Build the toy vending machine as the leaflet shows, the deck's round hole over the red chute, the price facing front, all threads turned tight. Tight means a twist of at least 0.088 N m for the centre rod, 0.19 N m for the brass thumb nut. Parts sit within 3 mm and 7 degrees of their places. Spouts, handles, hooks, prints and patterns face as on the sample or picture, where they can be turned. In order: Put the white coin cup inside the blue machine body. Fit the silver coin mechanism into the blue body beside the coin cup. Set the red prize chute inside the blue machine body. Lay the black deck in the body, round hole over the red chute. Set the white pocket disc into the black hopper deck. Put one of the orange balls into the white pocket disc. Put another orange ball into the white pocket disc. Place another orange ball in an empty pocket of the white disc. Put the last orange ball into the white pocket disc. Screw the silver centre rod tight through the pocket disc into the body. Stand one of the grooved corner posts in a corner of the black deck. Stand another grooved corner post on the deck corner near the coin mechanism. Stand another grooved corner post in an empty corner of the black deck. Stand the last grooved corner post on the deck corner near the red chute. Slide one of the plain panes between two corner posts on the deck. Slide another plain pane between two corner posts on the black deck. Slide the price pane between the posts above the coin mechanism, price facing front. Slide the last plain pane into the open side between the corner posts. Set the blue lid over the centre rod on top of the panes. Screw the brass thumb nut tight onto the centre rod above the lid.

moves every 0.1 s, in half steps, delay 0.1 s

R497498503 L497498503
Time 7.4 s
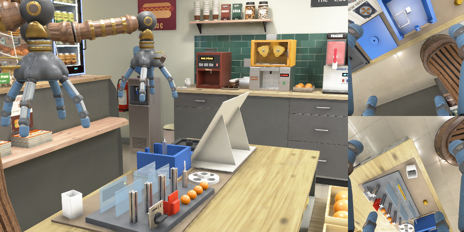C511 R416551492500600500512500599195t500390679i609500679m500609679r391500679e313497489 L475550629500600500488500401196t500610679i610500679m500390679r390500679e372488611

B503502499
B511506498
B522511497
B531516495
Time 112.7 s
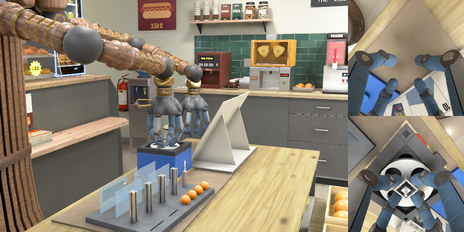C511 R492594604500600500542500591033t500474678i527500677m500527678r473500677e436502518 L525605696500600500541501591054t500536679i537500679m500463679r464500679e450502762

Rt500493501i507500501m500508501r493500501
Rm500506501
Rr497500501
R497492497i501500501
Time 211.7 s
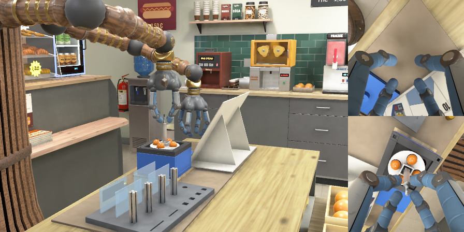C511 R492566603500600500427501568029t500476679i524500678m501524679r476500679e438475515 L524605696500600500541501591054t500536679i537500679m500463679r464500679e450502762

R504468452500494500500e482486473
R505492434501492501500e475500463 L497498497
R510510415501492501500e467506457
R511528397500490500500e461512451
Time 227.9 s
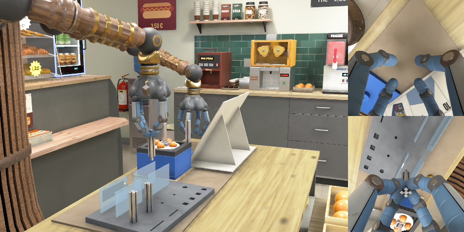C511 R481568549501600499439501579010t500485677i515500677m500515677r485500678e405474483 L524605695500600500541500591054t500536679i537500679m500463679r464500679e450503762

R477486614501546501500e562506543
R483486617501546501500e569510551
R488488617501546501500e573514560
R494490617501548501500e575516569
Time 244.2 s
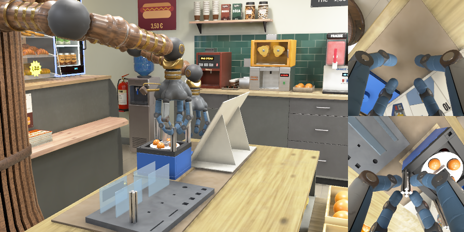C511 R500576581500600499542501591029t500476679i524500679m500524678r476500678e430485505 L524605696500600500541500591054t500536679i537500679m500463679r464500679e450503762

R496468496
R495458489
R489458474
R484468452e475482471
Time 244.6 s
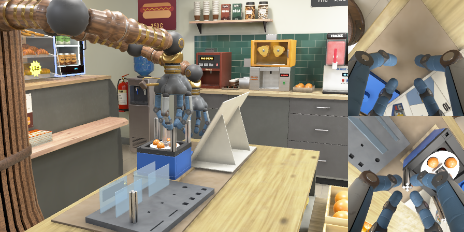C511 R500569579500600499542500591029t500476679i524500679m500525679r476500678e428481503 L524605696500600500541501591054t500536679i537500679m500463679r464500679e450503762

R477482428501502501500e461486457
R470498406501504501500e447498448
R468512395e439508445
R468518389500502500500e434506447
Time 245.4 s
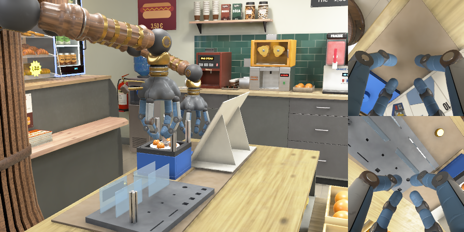C511 R488573537500600501545500589029t500476679i524500679m500525679r476500678e399482480 L524605695500600500541500591054t500536679i537500679m500463679r464500679e450503762

R466530391499504499500e441514471
R466532393e441514474
R466532393499502501500e449512479
R468530395499504501500e454516484
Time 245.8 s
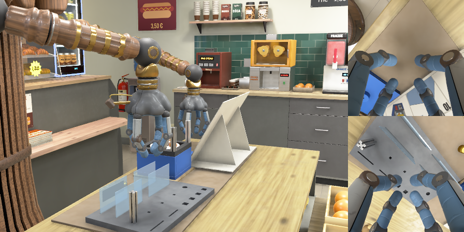C511 R480580513500600500547499588029t500476679i524500679m500525679r476500678e385484473 L524605695500600500541500591054t500536679i537500679m500463679r464500679e450503762

R470532403e456520487
R473536418e466518491
R478536435499502499500e479518495
R486534457
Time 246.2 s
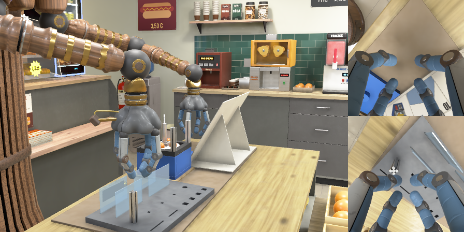C511 R474588492500600501548499587029t500476679i524500679m500525679r476500678e375488470 L524605695500600500541500591054t500536679i537500679m500463679r464500679e450503762

R490534479
R494534494
R499530501
R500524503
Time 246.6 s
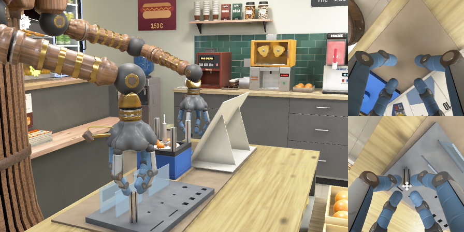C511 R473596488500600501549499587029t500476679i524500679m500524679r476500678e375493471 L524605695500600500541500591054t500536679i537500679m500463679r464500679e450503762

R497518503
hold
hold
hold
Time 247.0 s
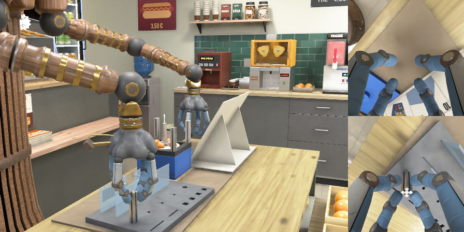C511 R473600488500600500549500587029t500476679i524500679m500524679r476500678e375495471 L524605695500600500541500591054t500536679i537500679m500463679r464500679e450503762

hold
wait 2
R499498504
hold
hold
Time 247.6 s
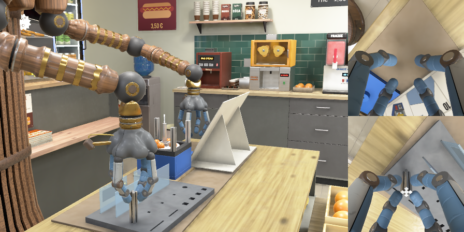C511 R473600488500600500549500587029t500476679i524500679m500524679r476500678e375495471 L524605695500600500541500591054t500536679i537500679m500463679r464500679e450503762

R499496501
hold
Rt500503500i498500500m500498500r501500500
Rt500508500i493500500m500492500r507500500
Rt500512500i489500500m500488500r511500500
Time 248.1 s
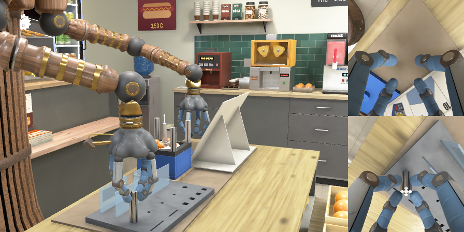C511 R473599488500600500549500587027t500477679i524500679m500524679r476500678e375494471 L524605695500600500541500591054t500536679i537500679m500463679r464500679e450503762

Rt500502499i498500499m500497499r502500499
Rt500508496i489500495m500489494r511500495
Rt500513492i481500489m500480488r518500489
Rt500519489i475500485m500475484r525500485
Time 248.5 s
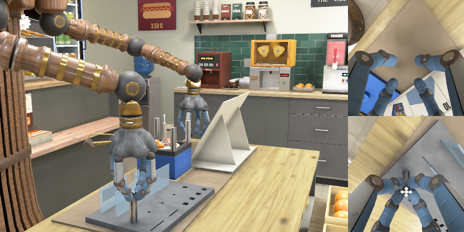C511 R473599488500600500549500587013t500484678i516500678m500516678r484500677e375495471 L524605695500600500541500591054t500536679i537500679m500463679r464500679e450503762

R499486501t500515491i479500487m500478487r520500487
R497470503t500511494i485500491m500484491r515500491
R497450503e506472497
R497434506e507458496
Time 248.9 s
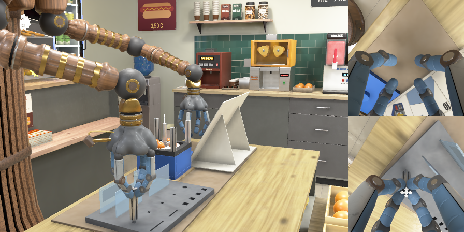C511 R473595488500600500549500587011t500485678i516500678m500516678r485500677e374491470 L524605695500600500541500591054t500536679i537500679m500463679r464500679e450503762

R497428523t500512493i483500490m500482490r517500490
R497430542t500514491i481500488m500480488r519500488
R496434571501498501500t500516490i478500486m500478486r521500486
R496440596t500517490i477500486m500477485r523499486e532470508
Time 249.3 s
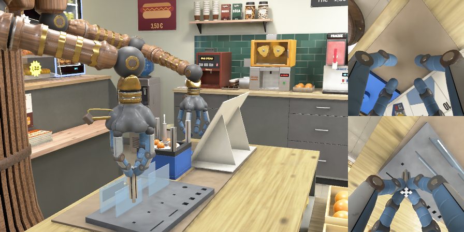C511 R473580494501600500549500587011t500485678i515500677m500516678r485500677e374483470 L524605695500600500541500591054t500536679i537500679m500463679r464500679e450503762

R495454613500498500500t500516490e542476512
R494466620500496500500e548486515
R494476623e553494518
R492482624501498501500e560500522
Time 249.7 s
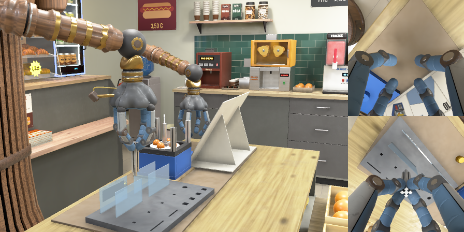C511 R472571519501600499547500588010t500485678i515500678m500515678r485500677e383478472 L524605695500600500541500591054t500536679i537500679m500463679r464500679e450503762

R492488624501496501500e569500528
R493492622
R493492622501496501500
R492492624e577512542
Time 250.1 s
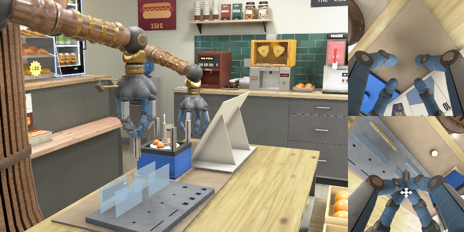C511 R471569546500600499545501589010t500485678i515500678m500515678r485500677e397478478 L524605695500600500541500591054t500536679i537500679m500463679r464500679e450503762

R492494624e584510552
R493494622500498500500i478499486m500477486r523499485e583506554
R493496619501496499500e580510559
R494492612501496499500e574514562
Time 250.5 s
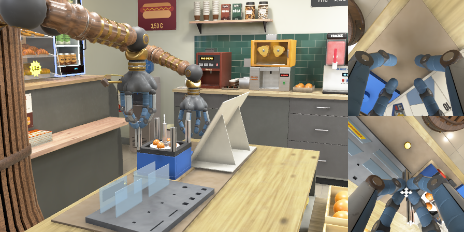C511 R470568574500600499543501590010t500485678i515500678m500515678r485500677e415480490 L524605695500600500541500591054t500536679i537500679m500463679r464500679e450504762

R493494593e563508556
R493498573501498501500t500512493i484499490m500484490r517499489
R495500549t500513493i483499490m500482490r519499488
R495504527t500511494i485499492m499485492r516499490
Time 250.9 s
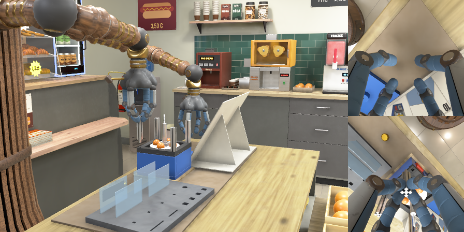C511 R469567594500600499542501591011t500485678i516500678m500515678r485500677e427481501 L524605696500600500541500591054t500536679i537500679m500463679r464500679e450503762

R497506508
Rm499485491
R497498497
hold
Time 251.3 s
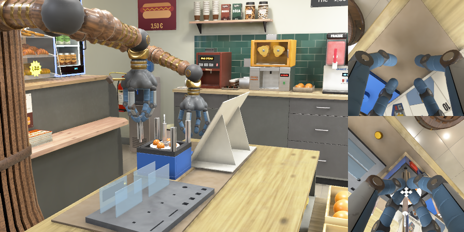C511 R469568596500600500542501591011t500485678i516499678m500515678r485500677e427482502 L524605696500600500541500591054t500536679i537500679m500463679r464500679e450503762

hold
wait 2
R497500497
hold
hold
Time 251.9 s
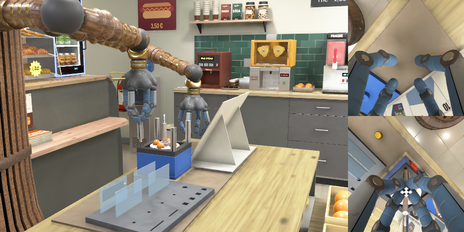C511 R469568596500600500542500591011t500485678i516499678m500515678r485500677e427482502 L524605696500600500541500591054t500536679i537500679m500463679r464500679e450503762

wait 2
R496500499
R496504499i484499491m499486492r517499489
R496508499
R497508497
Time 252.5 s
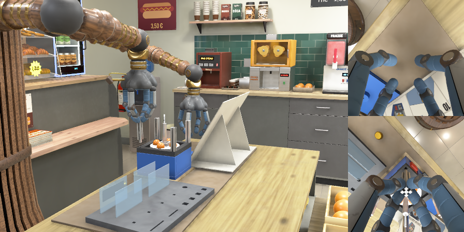C511 R469569596500600500542500591011t500485678i516499678m500515678r485500677e427483501 L524605696500600500541500591054t500536679i537500679m500463679r464500679e450503762

R497508497
R499510499
R497510500
R497510500
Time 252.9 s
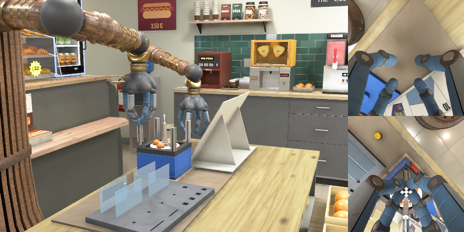C511 R469571595500600500542500591011t500485678i516499678m500515678r485500677e427484502 L524605696500600500541500591054t500536679i537500679m500463679r464500679e450503762

R496510499
R496510499
R497510500
R499514499t500513492i482499489m499483491r519498488
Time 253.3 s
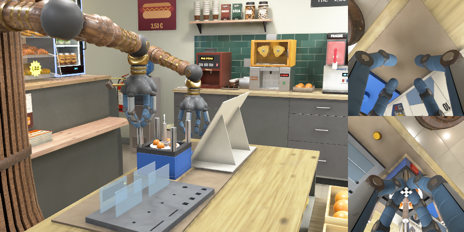C511 R469573595500600500542500591011t500485678i516499678m500515678r486500677e427486502 L524605696500600500541500591054t500536679i537500679m500463679r464500679e450503762

R499498499t500515491i479499487m499481489r522498486
Rt500516490i477501485m500477485r521500487
hold
Ri478500486
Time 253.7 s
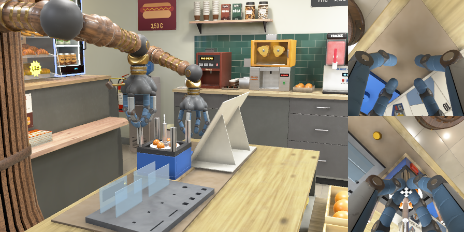C511 R469573596500600500542500591010t500485678i515500678m500515678r485500677e427486502 L525605696500600500541501591054t500536679i537500679m500463679r464500679e450503762

hold
hold
R497494497t500512493i483500490m500482489r516500490 Le504494490
R497488497i484500490m500483490r515500491
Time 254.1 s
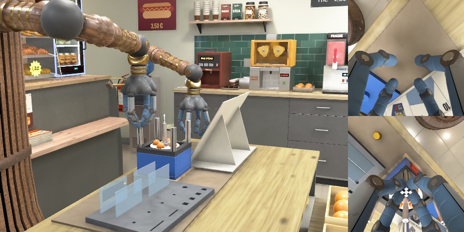C511 R469573595500600500542500591010t500485678i515500678m500515678r485500677e427485502 L524605696500600500541500591054t500536679i537500679m500463679r464500679e450503762

hold
Rt500512494i484500491
hold
hold
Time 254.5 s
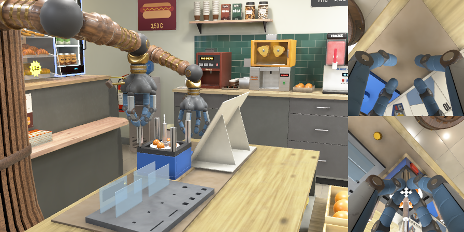C511 R469572595500600500542500591011t500485678i516500678m500515678r485500677e427484502 L524605695500600500541500591054t500536679i537500679m500463679r464500679e450502762

hold
R497500500
R497502500
R497504500
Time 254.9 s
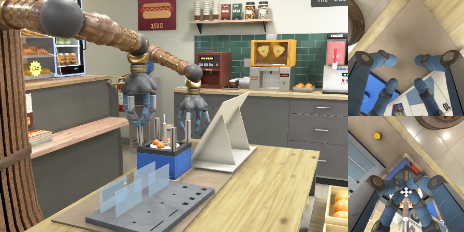C511 R469572595500600500542500591011t500485679i516500678m500515678r485500677e427484502 L524605696500600500541500591054t500536679i537500679m500463679r464500679e450502762

R497508500
R497510500
R499510499
R497516497t500514491i481500488m499481488r518500489
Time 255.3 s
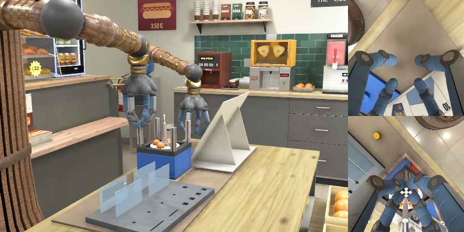C511 R469573596500600500542500591010t500485679i516500678m500515678r485500677e427485502 L524605696500600500541500591054t500536679i537500679m500463679r464500679e450502762

R496498499t500516490i478500486m499478486r522500487
Rm500477486r521500487
Ri478500486
hold
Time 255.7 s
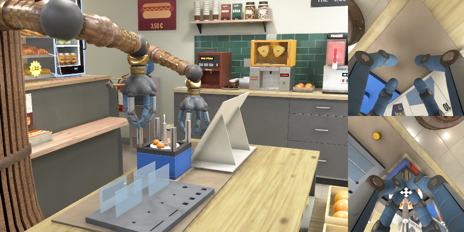C511 R469574596499600500542500591010t500485678i515500677m500515678r485500677e427486502 L525605695499600500541501591054t500536679i537500679m500463679r464500679e450502762

hold
hold
Rt500511493i484500491m500483490r515500491
R499500499
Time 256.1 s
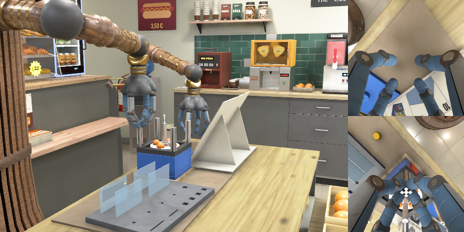C511 R468573596500600500542500591010t500485678i515500677m500515678r485500677e427485502 L524605696500600500541500591054t500536679i537500679m500463679r464500679e450502762

R499502499
R499504499
hold
R496502499
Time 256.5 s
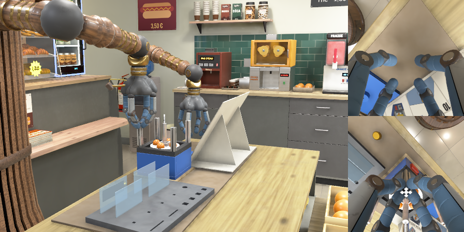C511 R469574595500600500542500591011t500485678i516500678m500515678r485500677e427486502 L524605696500600500541500591054t500536679i537500679m500463679r464500679e450502762

R496502499
R497502500
R497502500
R497504500
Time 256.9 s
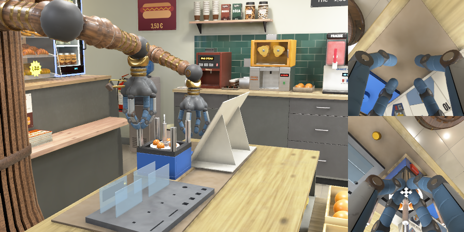C511 R469575596500600500542500591011t500485678i516500678m500515678r485500677e427486502 L524605696500600500541500591054t500536679i537500679m500463679r464500679e450502762

hold
R497502497
R497502497
R497502500
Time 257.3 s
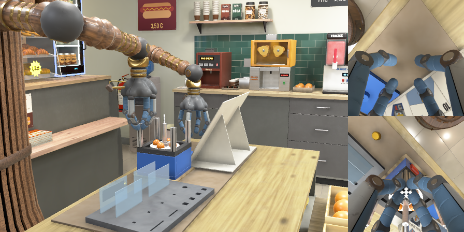C511 R469576595500600500542500591011t500485678i516500678m500515678r485500677e427487502 L524605696500600500541500591054t500536679i537500679m500463679r464500679e450502762

R497502500
R499502499
R499502499
hold
